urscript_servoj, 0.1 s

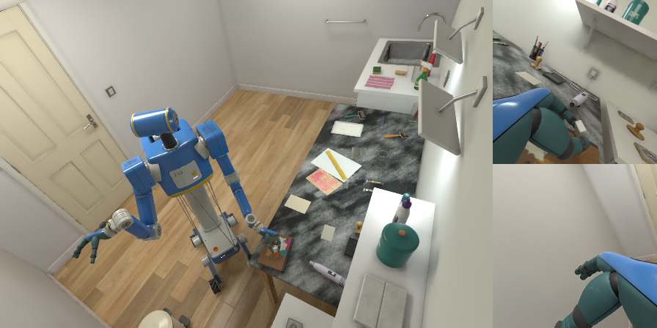R joints 21 16 27 140 124 104 -80, 381 -548 1274, 65 -70 -30, -75 -66 -10, 96, tips 15 -12 123, 21 106 124, 4 106 125. L joints -2 6 -10 81 -76 -25 167, 610 243 840, 89 -33 -31, -35 -94 0, 8, tips 16 -31 124, 15 -63 125, 7 -45 63. Torso joints 722. Base. Camera 1230 -12 2217, -67 23 -70, 47 87 -17
servoj([0.3691, 0.2737, 0.4775, 2.4419, 2.1637, 1.8109, -1.4015]) # right
rq_move(0) # right
set_thumb([0.015, -0.012, 0.123]) # right
set_index([0.021, 0.106, 0.124]) # right
set_middle([0.004, 0.106, 0.125]) # right
servoj([-0.0306, 0.1043, -0.1692, 1.4088, -1.3334, -0.4438, 2.9171]) # left
rq_move(233) # left
set_thumb([0.016, -0.031, 0.124]) # left
set_index([0.015, -0.063, 0.125]) # left
set_middle([0.007, -0.045, 0.063]) # left
set_torso([0.722])
set_base([0.000, 0.000, 0.0000])

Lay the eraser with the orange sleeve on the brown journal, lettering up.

servoj([0.3687, 0.2737, 0.4784, 2.4422, 2.1644, 1.8105, -1.4014]) # right
servoj([-0.0682, 0.1087, -0.1655, 1.4152, -1.3526, -0.4294, 2.9338]) # left
rq_move(255) # left
set_thumb([0.017, -0.042, 0.121]) # left
set_index([0.017, -0.051, 0.122]) # left
set_middle([0.006, -0.045, 0.063]) # left
set_base([0.000, 0.000, -0.0001])
